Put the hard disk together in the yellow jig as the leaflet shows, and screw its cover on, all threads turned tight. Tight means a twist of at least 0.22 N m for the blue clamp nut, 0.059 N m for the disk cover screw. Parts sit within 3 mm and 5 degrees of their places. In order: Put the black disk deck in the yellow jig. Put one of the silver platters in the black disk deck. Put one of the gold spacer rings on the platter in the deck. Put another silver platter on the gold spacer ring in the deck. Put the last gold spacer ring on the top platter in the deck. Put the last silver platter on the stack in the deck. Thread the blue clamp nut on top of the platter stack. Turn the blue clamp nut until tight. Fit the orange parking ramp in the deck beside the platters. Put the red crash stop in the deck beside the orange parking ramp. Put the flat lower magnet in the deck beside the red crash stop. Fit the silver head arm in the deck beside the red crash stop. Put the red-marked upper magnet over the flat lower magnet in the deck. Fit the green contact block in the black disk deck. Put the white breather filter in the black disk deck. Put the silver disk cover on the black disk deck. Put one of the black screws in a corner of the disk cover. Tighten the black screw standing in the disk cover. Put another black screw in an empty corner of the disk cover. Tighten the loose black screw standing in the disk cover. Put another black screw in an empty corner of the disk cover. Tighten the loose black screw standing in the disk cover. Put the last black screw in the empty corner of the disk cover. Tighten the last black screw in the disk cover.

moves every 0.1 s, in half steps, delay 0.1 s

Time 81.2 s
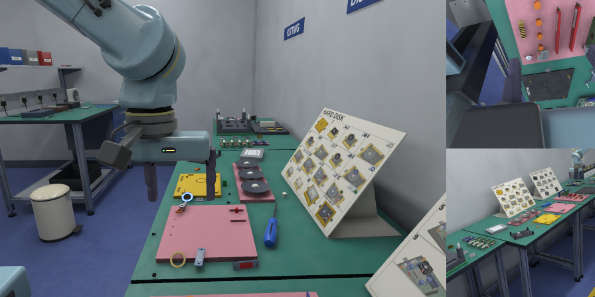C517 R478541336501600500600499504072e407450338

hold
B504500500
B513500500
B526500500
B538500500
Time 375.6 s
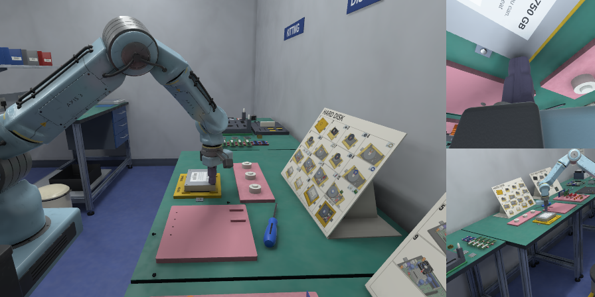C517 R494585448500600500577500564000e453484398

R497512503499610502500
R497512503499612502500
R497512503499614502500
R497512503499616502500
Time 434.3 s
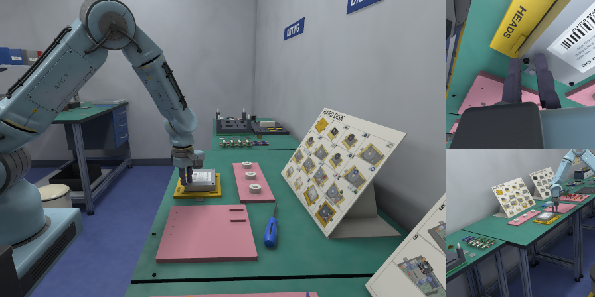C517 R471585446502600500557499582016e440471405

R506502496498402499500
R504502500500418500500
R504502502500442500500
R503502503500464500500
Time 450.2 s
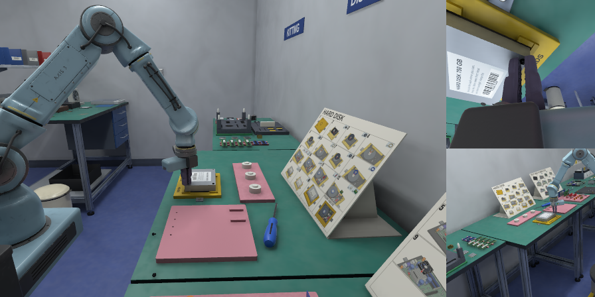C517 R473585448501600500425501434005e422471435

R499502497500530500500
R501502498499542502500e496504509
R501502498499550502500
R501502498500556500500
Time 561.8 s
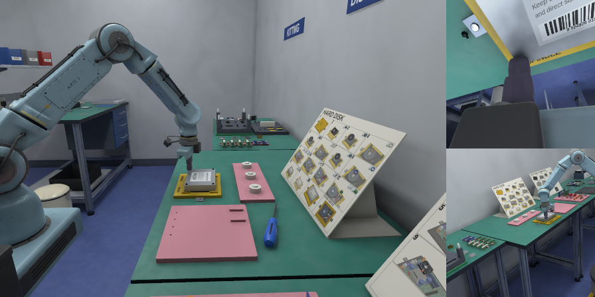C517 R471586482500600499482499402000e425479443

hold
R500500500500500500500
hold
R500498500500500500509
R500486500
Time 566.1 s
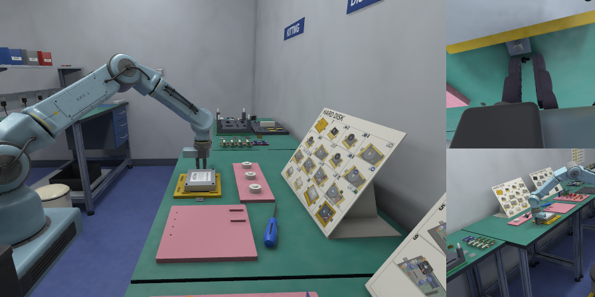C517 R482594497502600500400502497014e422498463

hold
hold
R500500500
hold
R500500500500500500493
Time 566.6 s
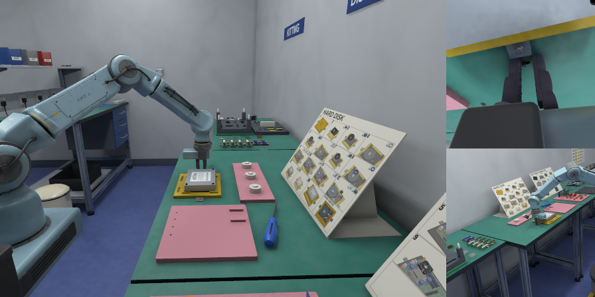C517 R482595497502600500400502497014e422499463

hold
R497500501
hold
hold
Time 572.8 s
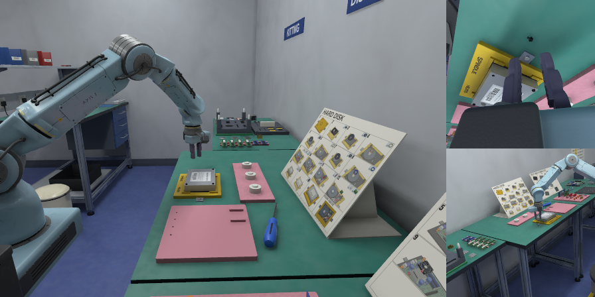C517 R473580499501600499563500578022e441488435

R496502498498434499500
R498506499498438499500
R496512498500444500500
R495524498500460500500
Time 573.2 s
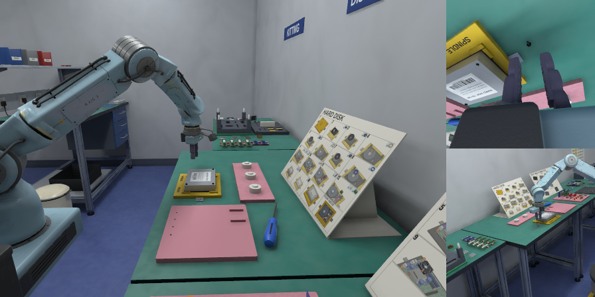C517 R473581498502600499518501598022e444489434

R492538499500476500500
R490544498500488500500
R491540496e513520501
R495522498e509512500
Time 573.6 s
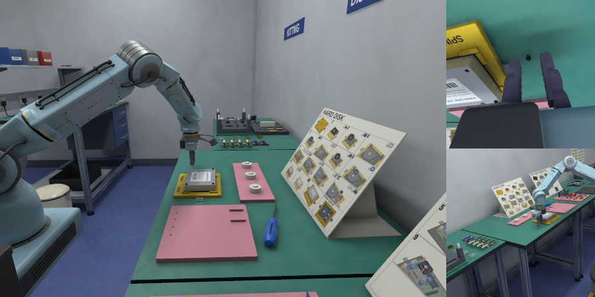C517 R471588498502600499496501600022e446492434

hold
R499500502
hold
R502502501500500500491
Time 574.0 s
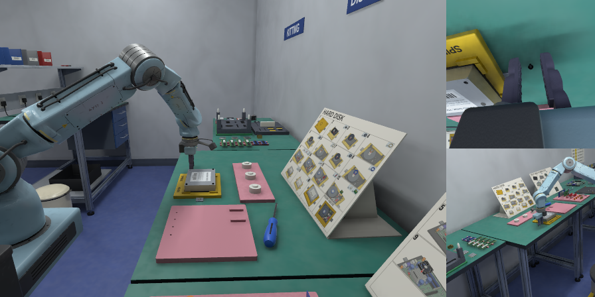C517 R470591498502600499497501600022e447494434

R517502501499504502500
R536506503499508502500
R540512505499508502500
R531516503500506500500
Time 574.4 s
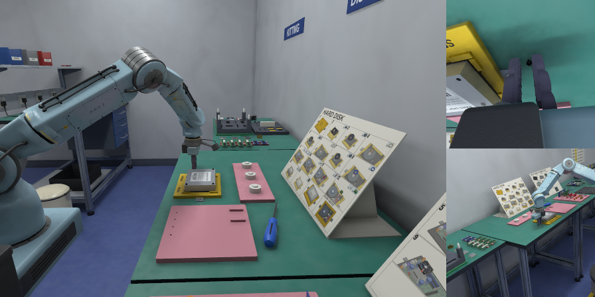C517 R474592498501600499500501600013e449496434

R519518502500504500500
R508516501
R502510501
R500502500
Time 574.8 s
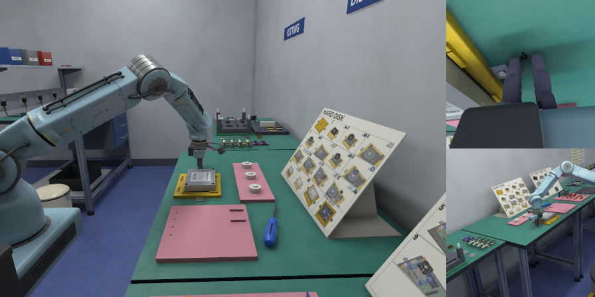C517 R479596498500600499503501600013e451501436

hold
hold
R499500502500500500494
R501500503501500498500
R501500503500500485500
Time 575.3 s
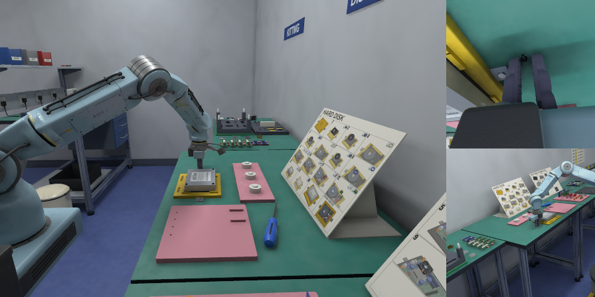C517 R479596499501600499503501600013e451501436

R500500500498500471500
R497500501498500466500
R500500500498500466500
R500500500498500466500
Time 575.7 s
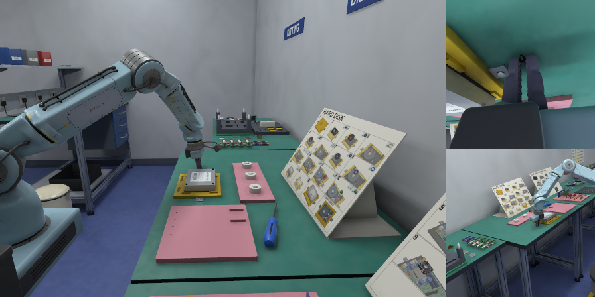C517 R479595499518598498503501600007e444495440

R498502499498500466500
R498502499498500464500
R498502499499500469500
R500502500499498482500
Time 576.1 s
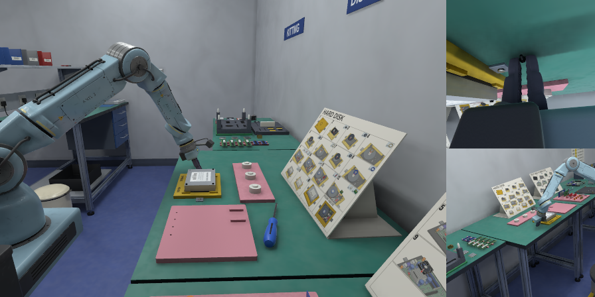C517 R479595499543590498503501600007e432490448

R500504500
hold
hold
R499502497500502500507
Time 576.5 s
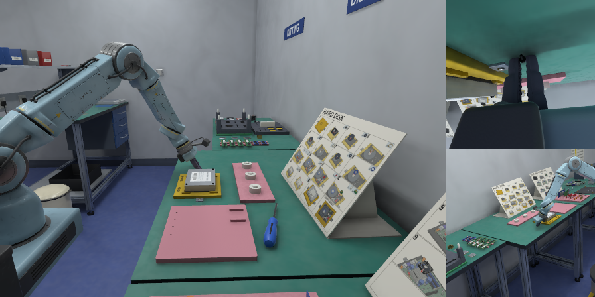C517 R479594499551586498502501600007e428489452

R500502496
hold
hold
R501502498
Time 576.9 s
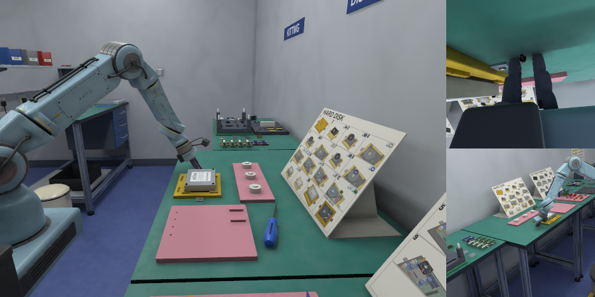C517 R479594499551586498503501600014e428489452

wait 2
R501490498
R501478498
R498462499
R494456499499498502508
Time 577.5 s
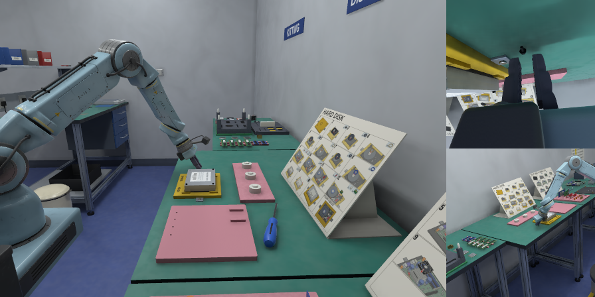C517 R479591498551586498503501600014e427487450

R491454500500500511500
R489456500499500522500
R486470498502500536500e546496446
R480486500503500547500e563514447
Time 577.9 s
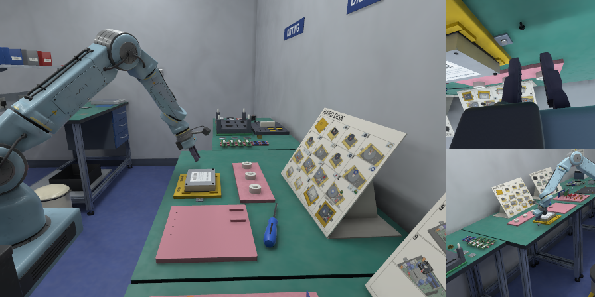C517 R477582498541591498502501600022e428482444

R482502501503500552500e566530455
R482514501503500547500e560540470
R485532500501500533500
R489542500500500520500
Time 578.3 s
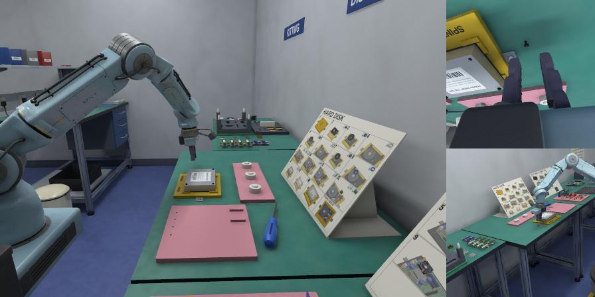C517 R473583498507600499502501600022e441487435

R491544500
R496536500
R496522500
hold
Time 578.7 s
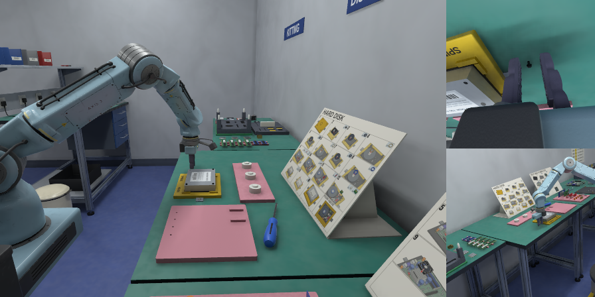C517 R471591498502600499502501600022e445493436

hold
hold
R518502499501502503492
R533506499
R538512499
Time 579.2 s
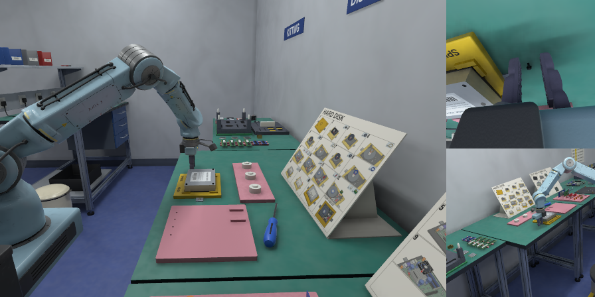C517 R472592498501600499503501600021e446494436

R530516502500502500500
R519516502
R506514501
R500508500
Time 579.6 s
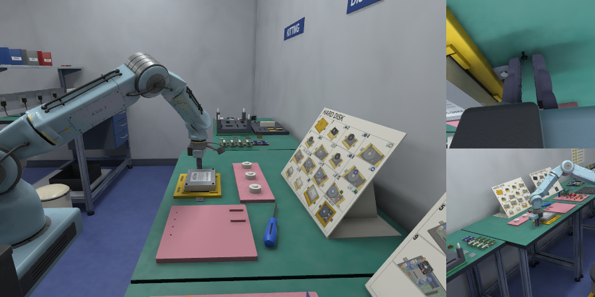C517 R478595498500600499504501600014e449499436

hold
hold
R500500500500500500496
R499500502498500499486
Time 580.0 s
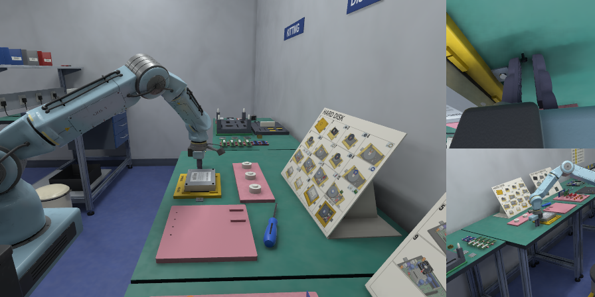C517 R478596498500600499504501600014e449500437

hold
hold
hold
hold
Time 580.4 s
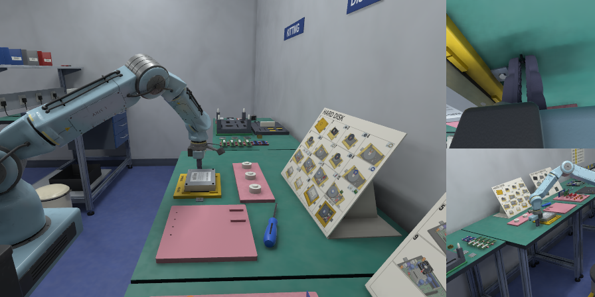C517 R478596498501600499504501600006e449500437

hold
R500484500
R498468499
R496458494
R492456488499500497500
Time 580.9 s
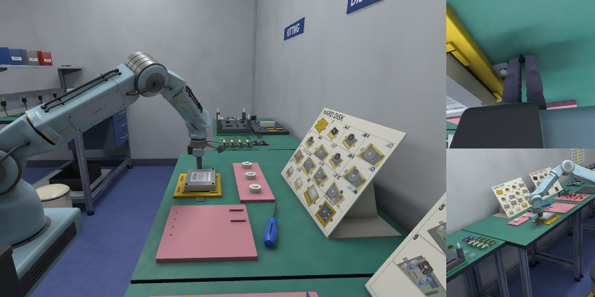C517 R478592498501600499504501600006e448498436

R490456483492508494500
R491458481483516488500
R492472479473524477500
R493484477468530468500
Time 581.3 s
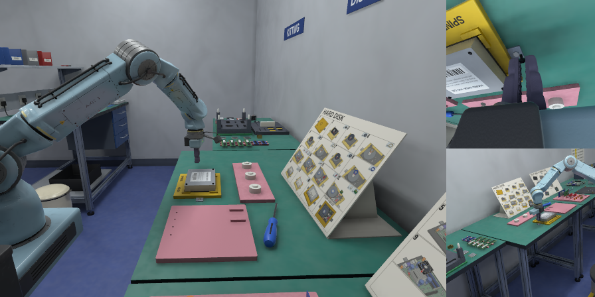C517 R477583495505600493510507599006e443490436

R495490478466534463500
R497492477465534460500e446504561
R495494478465534456500e447514564
R495496478467532452500e447522564
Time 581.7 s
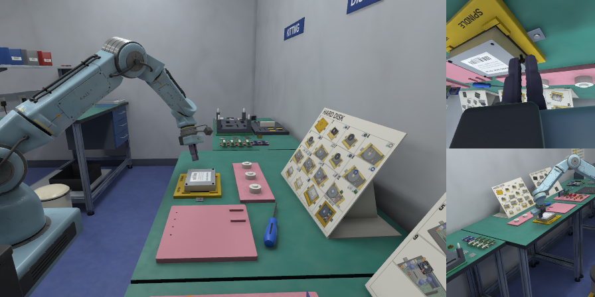C517 R475580490525591466537523590006e431487447

R494498480470528449500
R494500480473526448500
R494500480474524447500
R494500480474522447500
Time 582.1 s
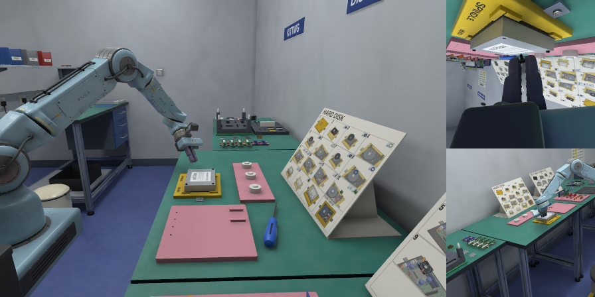C517 R474579485544567441565521573006e420493460

R492506479476518450500
R491512481482512457500
R490518483488508468500
R490522487493504482500
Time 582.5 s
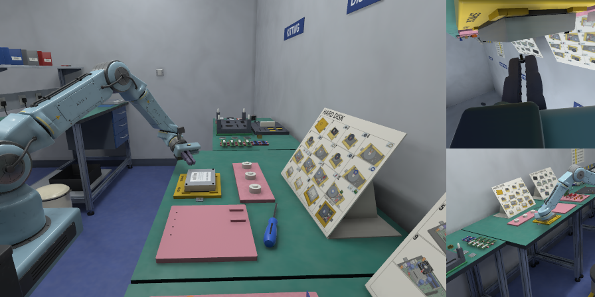C517 R473579481555539426579505561006e410502471

R495514491497502492500
R499504497499500497500
hold
hold
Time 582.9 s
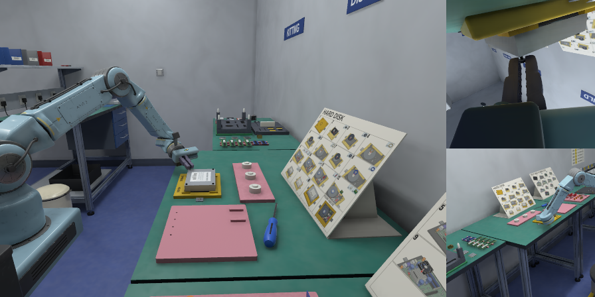C517 R471582479557531424580500560006e409506474

R498502504
R498504505
R498504505
hold
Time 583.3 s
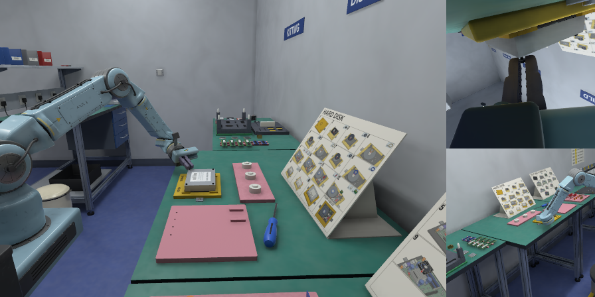C517 R471583480557531424580500560006e408507474

R500500500
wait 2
R500502500
R500504500
R500506500
R500506500
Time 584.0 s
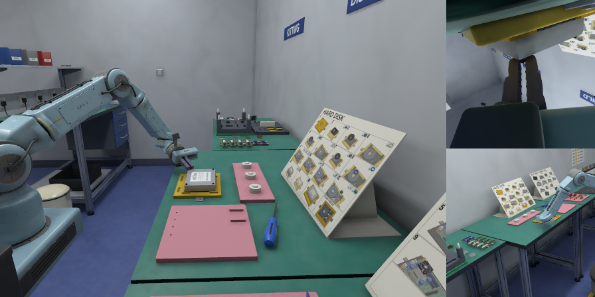C517 R471583480557531424580500560006e408507474

R500500500
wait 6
R498502499
hold
hold
R499502497
hold
R501502498
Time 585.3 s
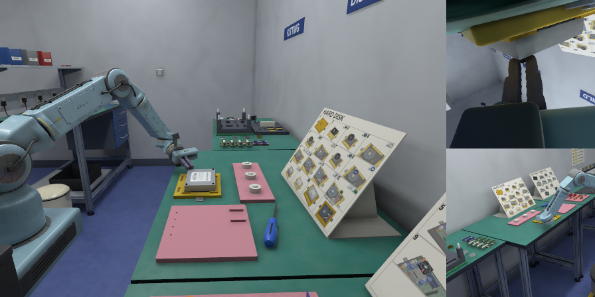C517 R471583480557531424580500560006e408507474

hold
R502502501
hold
R500502500
hold
R498502499
hold
R500504500
hold
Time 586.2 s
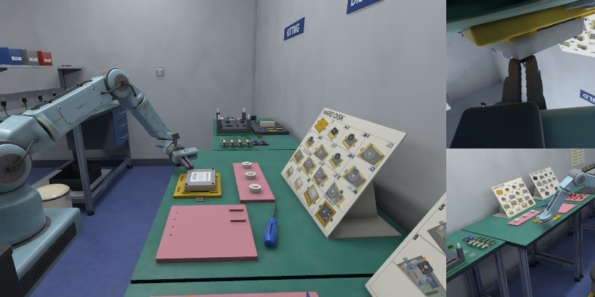C517 R471583480557531424580500560006e408507475

hold
hold
R500502500
R500500500
hold
R501502498
hold
R498502499
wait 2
R499504502
hold
R499502502
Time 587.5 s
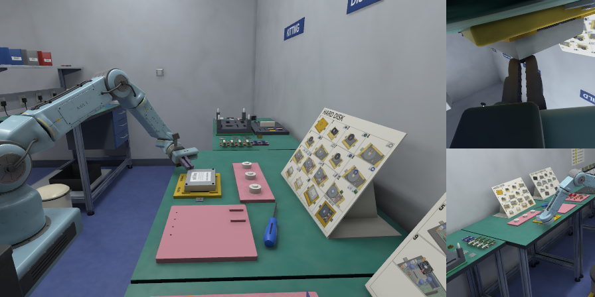C517 R471583480557531424580500560006e408507475

R501502503
R503502503
R504502502
R503502499
hold
R503502497
R504502495
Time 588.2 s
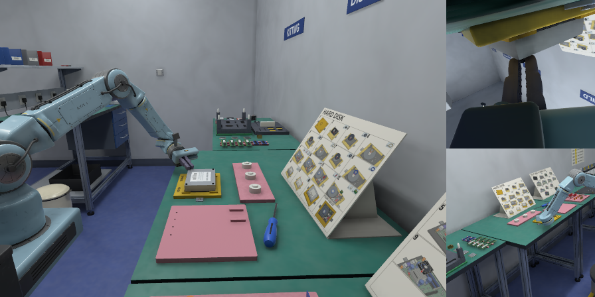C517 R471583480557531424580500560006e408508475

R502502495
R498502495
R497502497
R495502496
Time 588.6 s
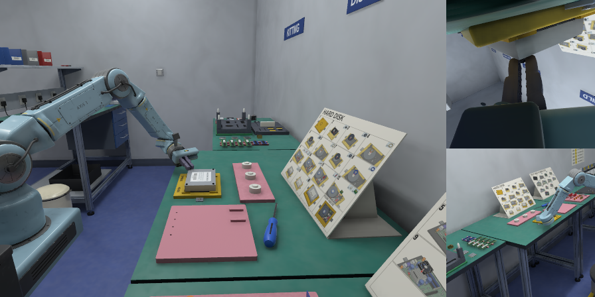C517 R471583480557531424580500560006e408507474

hold
R495502498
R496504498500500500500
R497504501
R499502502500498500500
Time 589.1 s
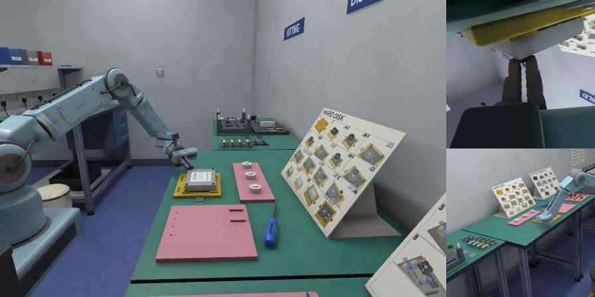C517 R471583480558531425579500561006e408507474

R501502503
R503504503502498501500
hold
R502502501
R500502500
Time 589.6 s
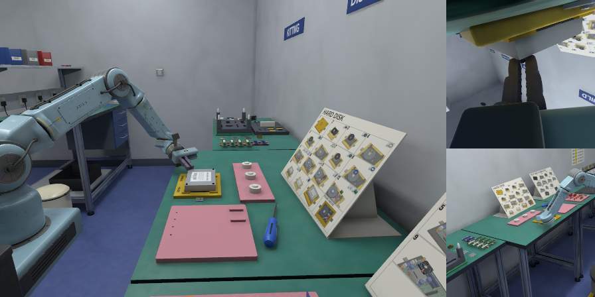C517 R471583480558531425579499561006e408507474

R500502500500500500500
R499502502
R501502503
R502502505
hold
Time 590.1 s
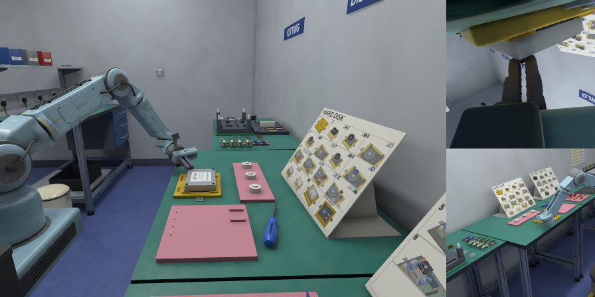C517 R471583480558531425579499561006e408507474

R501502507500500500500
R500500500
hold
hold
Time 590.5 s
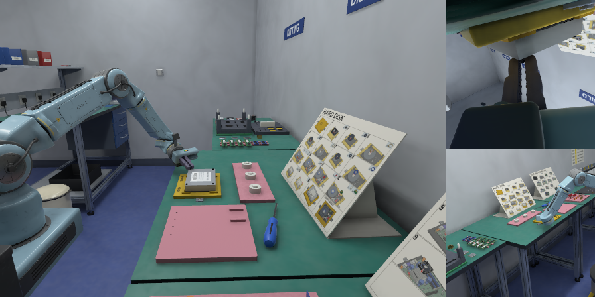C517 R471583480558531425579500561006e408507475

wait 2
R500500500500500500510
hold
R498500499
hold
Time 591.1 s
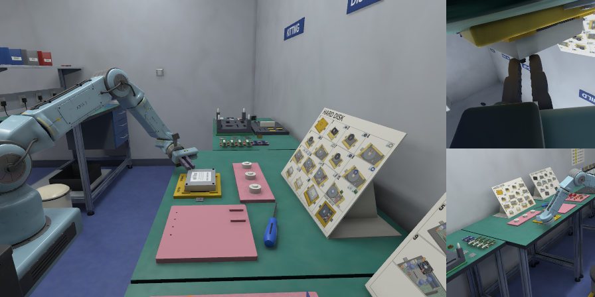C517 R471583480558531425579500561016e408507475

hold
hold
R500494500
R500490500502498501500
R496490500514486513500
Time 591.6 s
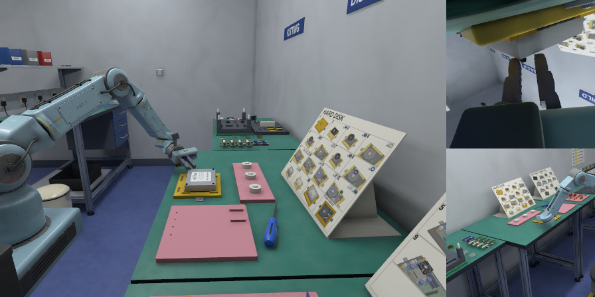C517 R471583480558531425579500561016e408507474

R493494501528472526500
R497496501536460536500
R502502501539452546500
R500502500539448555500
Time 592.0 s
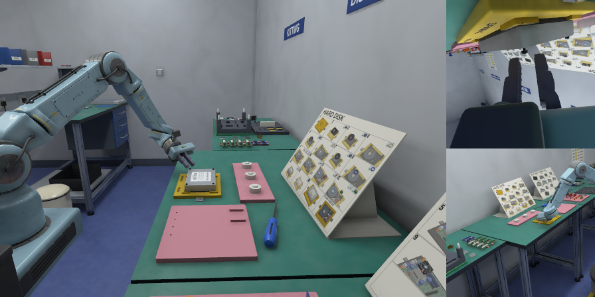C517 R470582480563553443566501575016e411492465

R500502500535448559500
R502502501527452556500
R502502501520456553500
R502500501515460550500e579496406
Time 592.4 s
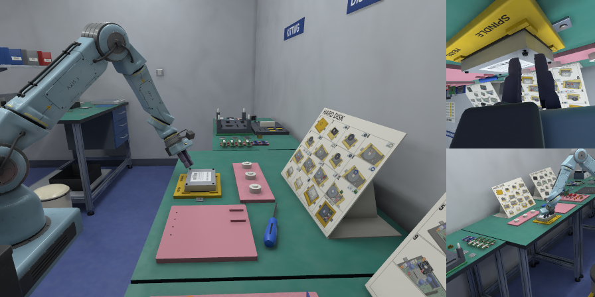C517 R471583480548586482534502594016e422476442

R504500500511462549500
R504500500507462549500
R504500502504468541500
R503502499501478531500
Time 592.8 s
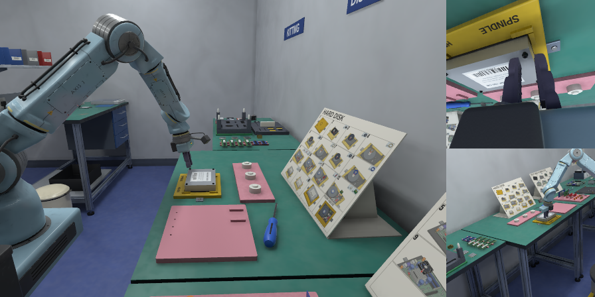C517 R471583480516599498504501600016e439478425

R500502500500486520500
hold
hold
hold
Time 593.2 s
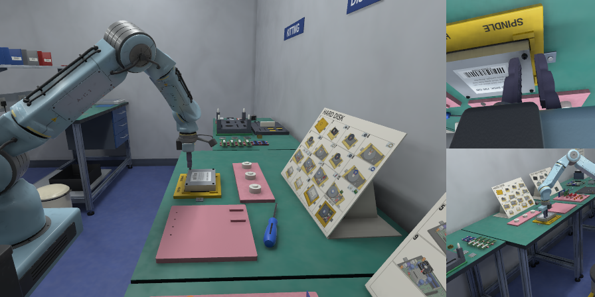C517 R471583480501600500492501600016e445482420

R501508498499520502500
R499514497499538502500
R498514499499548502500
R497508501500548500500
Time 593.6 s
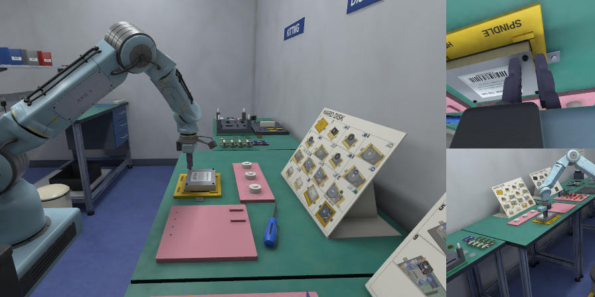C517 R471584480500600499507501600016e445483421

R497506501500536500500
R498506499500522500500
R500506500
R499504502
